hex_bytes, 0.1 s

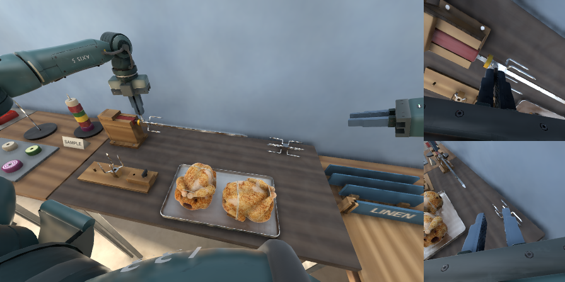R 388 250 367, -69 46 56, 64 0 77, 26. L -264 311 516, 0 100 1, 100 0 9, 5. Base. Camera 476, 0 67 75, 100 0 0

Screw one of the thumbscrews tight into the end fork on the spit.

800800800800800800C377FF7FB8008027F5A79FFF800800800
